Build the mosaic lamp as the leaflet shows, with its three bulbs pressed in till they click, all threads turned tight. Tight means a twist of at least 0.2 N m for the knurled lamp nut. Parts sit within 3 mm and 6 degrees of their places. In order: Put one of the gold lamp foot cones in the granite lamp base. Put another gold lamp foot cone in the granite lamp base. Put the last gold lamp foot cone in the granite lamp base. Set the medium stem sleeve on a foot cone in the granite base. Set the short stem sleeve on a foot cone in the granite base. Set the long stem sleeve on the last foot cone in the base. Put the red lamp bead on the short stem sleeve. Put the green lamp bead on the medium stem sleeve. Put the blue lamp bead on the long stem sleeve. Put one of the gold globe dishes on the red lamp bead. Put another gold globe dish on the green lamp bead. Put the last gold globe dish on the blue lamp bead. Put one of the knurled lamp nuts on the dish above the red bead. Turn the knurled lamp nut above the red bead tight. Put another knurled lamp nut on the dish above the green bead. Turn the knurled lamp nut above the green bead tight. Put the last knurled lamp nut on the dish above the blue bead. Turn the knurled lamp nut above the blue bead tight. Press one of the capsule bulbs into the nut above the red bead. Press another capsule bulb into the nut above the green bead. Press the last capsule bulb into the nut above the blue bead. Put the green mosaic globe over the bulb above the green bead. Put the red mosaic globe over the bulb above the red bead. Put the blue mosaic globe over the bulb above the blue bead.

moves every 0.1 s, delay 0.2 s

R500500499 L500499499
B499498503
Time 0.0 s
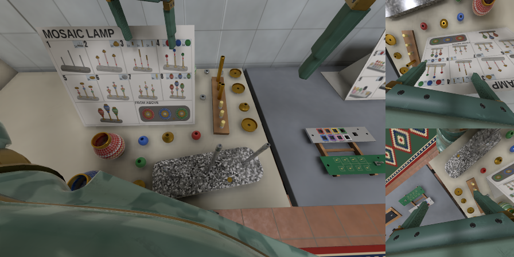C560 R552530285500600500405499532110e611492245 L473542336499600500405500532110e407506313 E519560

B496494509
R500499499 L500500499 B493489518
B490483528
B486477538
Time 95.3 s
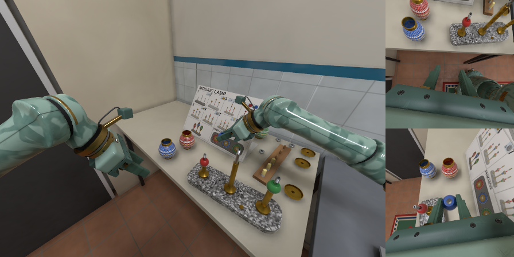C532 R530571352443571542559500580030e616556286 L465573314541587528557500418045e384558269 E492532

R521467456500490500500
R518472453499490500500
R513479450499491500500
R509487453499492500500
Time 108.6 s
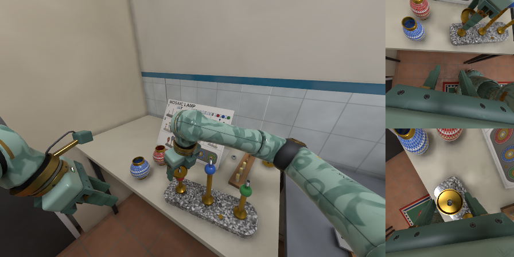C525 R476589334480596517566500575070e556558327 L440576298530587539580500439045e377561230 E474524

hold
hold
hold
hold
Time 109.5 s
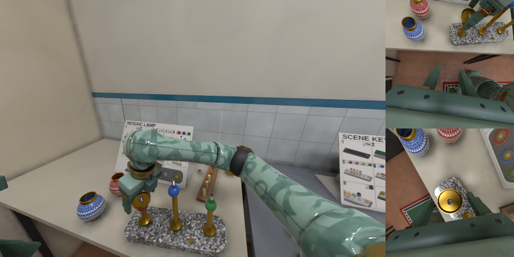C520 R458586329478596514553500585080e538556336 L428578287523587544589500454045e379562209 E464520

R532482529500516500500
R539491535499517499500
R542498537499516499500
R542503537500515499500
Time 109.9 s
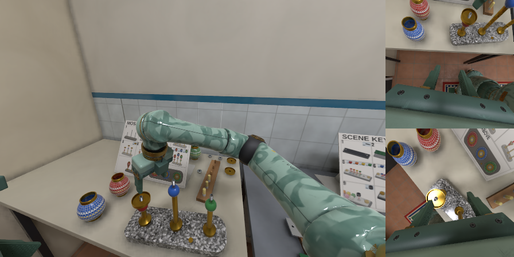C520 R470578340481597518570500572080e549549337 L428578287523587544589500454045e378562209 E464520

R542506536500515499500
R542508536500514500500
R541509536501513500500
R541511536502513500500
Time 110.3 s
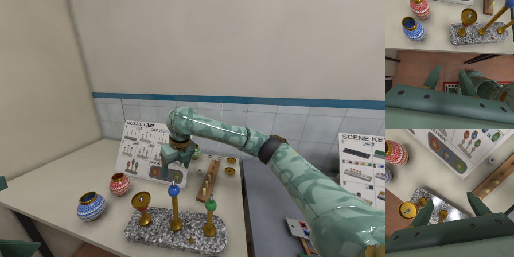C520 R488581355486597520584501555080e565550336 L428578287523587544589500454045e378562209 E464520

R540512536502514500500
R540513536502513500500
R541513536503513500500
R541514536503513501500
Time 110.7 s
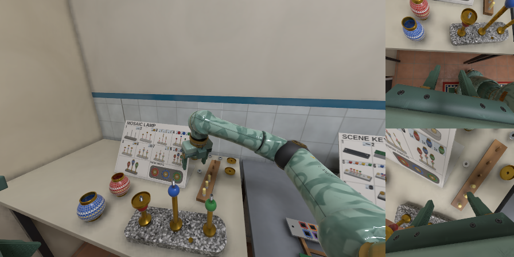C520 R505586371490596525593500537080e576553333 L428578287523587544589500454045e378562209 E464520

R540514536504513501500
R540515536504513501500
R539515536504512500500
R539515537505512500500
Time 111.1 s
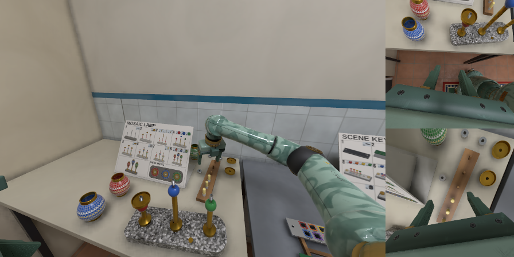C520 R523592387494595530598501519080e584556330 L428578287523587544589500454045e378562209 E464520

R539515536506512500500
R539515537506512500500
R539514537507512500500
R539514538507512500500
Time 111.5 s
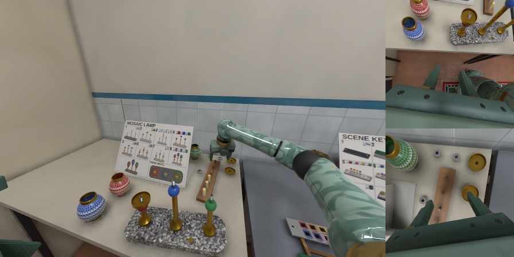C520 R539599403500593537600500501080e587558328 L428578287523587544589500454045e378562209 E464520

R538513537508512499500
R535511535508511499500
R527508529507509499500
R520505521505507499500
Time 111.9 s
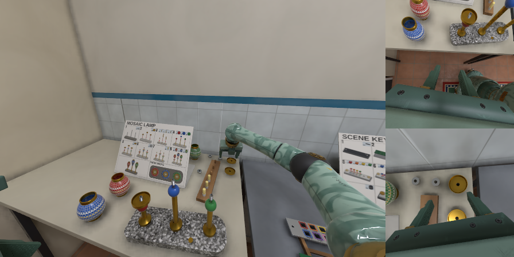C520 R556605418508589545599500483080e585561329 L428578287523587544589500454045e378562209 E464520

R510502511
hold
hold
hold
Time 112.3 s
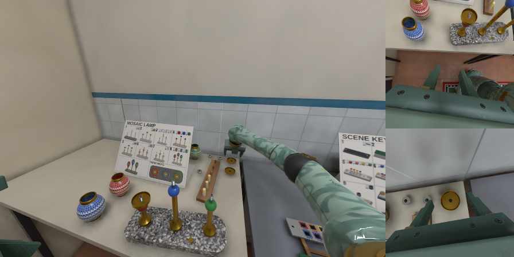C520 R562607424511587548597500477080e582562330 L428578287523587544589500454045e378562209 E464520

hold
hold
R499499500
R498499501
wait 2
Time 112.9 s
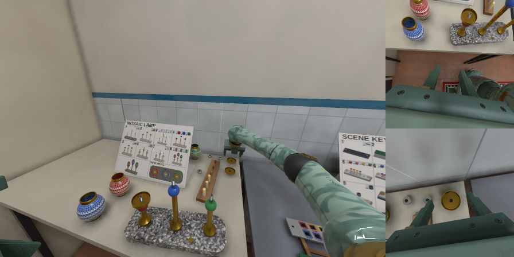C520 R561607424511587548597500477080e581562330 L428578287523587544589500454045e378562209 E464520

hold
R501507499
R501515499
R500519499
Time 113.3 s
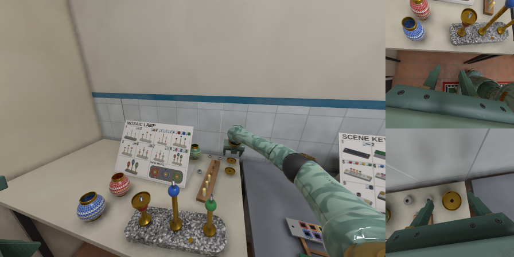C520 R561607425511587548597500477080e581562330 L428578287523587544589500454045e378562209 E464520

R500519499
R500516499
R501513499
R500508499
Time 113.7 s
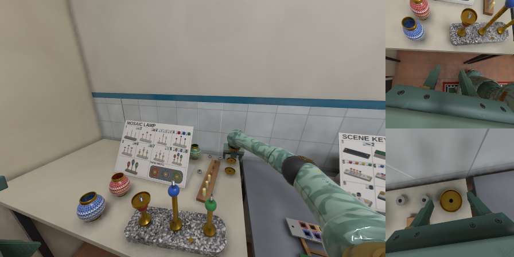C520 R561615424511587548597500477080e581565330 L428578287523587544589500454045e378562209 E464520

hold
R500499500
hold
hold
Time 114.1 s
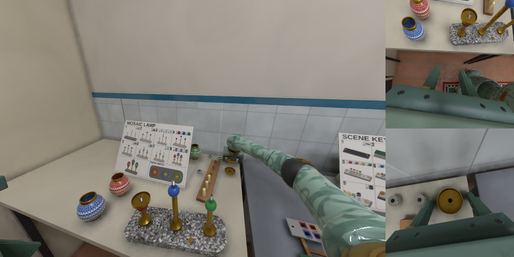C520 R561618424511587548597500477080e580566330 L428578287523587544589500454045e378562209 E464520

R500499499501500500460
R500499499501500500460
R501500499500500500460
R501499500500500500490
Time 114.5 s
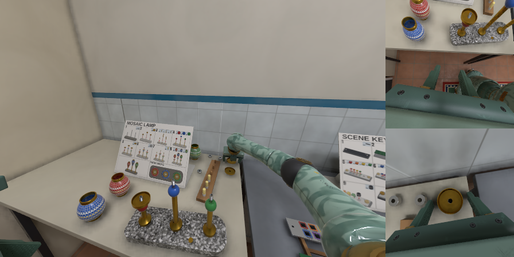C520 R561618424511586549597500477057e581566330 L428578287523587544589500454045e378562209 E464520

R501498500500501500490
R501492498500505500490
R503485495500510500500
R508485486500522500500
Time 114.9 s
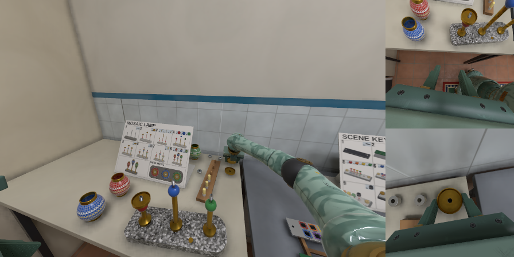C520 R561617424513587548597500474056e581565330 L428578287523587544589500454045e378562209 E464520

R512489476500533500500
R514493468500538500500e505494499
R514494463500539500500
R512496459500539500500
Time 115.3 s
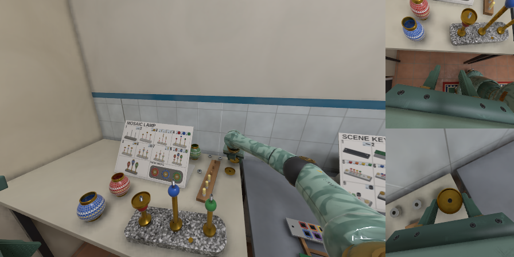C520 R565612415531587539578501437056e583563329 L428578287523587544589500454045e378562209 E464520

R511497457500540500500
R508498456499539500500
R505499456499538500500
R502499456499537500500
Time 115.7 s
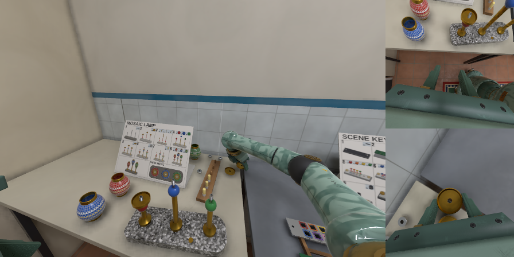C520 R570611398547587517532501405056e585562328 L428578287523587544589500454045e378562209 E464520

R500499456499537500500
R497499455499538500500
R494499454499539500500
R489498452499542500500
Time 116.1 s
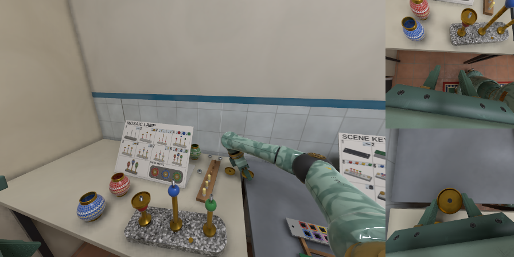C520 R570611379549587490478501402056e588559327 L428578287523587544589500454045e378562209 E464520

R485497450499544501500
R480496450499545501500
R475494451499546501500
R470491453499546501500
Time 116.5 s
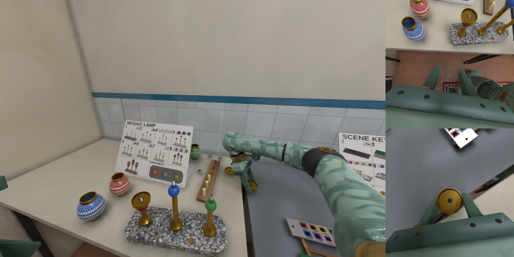C520 R563610359534587464426501433056e593553325 L428578287523587544589500454045e378562209 E464520

R467487456499545501500
R463483460499545501500
R460478464499544501500
R459471470499542501500
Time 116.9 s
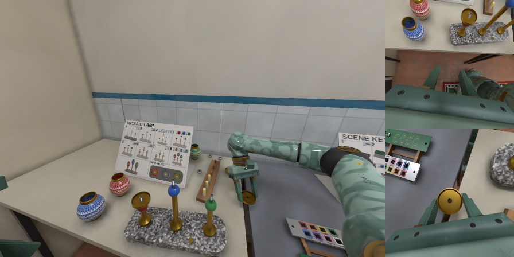C520 R550605341505587451400501492056e601551319 L428578287523587544589500454045e378562209 E464520

R460465476499538502500
R462460481499534502500
R465457486500531501500
R470455492500526501500
